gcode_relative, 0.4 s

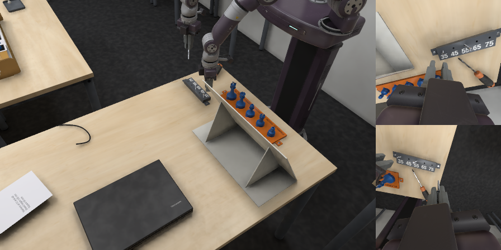R 480 -218 198, 0 0 -100, 42 -91 0, 8. L 492 -30 90, -1 1 -100, -47 -88 -1, 18. Base. Camera 1100 761 942, -36 -56 -75, -85 53 0

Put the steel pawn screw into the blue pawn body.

T1 G91 G1 X0.0 Y-0.3 Z-0.1 A0.0 B0.0 C0.0 S0.0
T2 G91 G1 X7.1 Y-18.5 Z-12.9 A0.3 B0.0 C-0.4 S17.7
